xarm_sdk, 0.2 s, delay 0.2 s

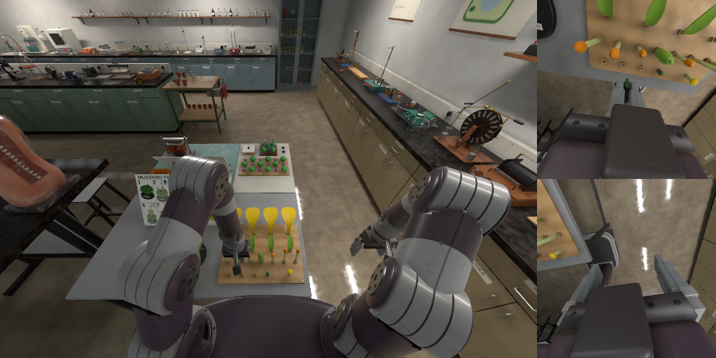R 315 -376 229, 0 0 -100, 0 -100 0, 94. L 313 114 166, 1 0 -100, 0 -100 0, 13. Base. Camera 23 -2 903, 71 0 -70, 0 -100 0
right.set_servo_cartesian([315.1, -375.8, 228.5, -179.8, 0.1, 0.0])
right.set_gripper_position(850)
left.set_servo_cartesian([312.8, 113.9, 166.5, 179.8, -0.4, 0.1])
left.set_gripper_position(113)
base.move(0.0, 0.0, 0.0)

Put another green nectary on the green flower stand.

right.set_servo_cartesian([315.3, -374.9, 229.1, -180.0, 0.1, 0.0])
left.set_servo_cartesian([353.6, 226.2, 188.8, 180.0, 0.0, 0.2])
left.set_gripper_position(27)
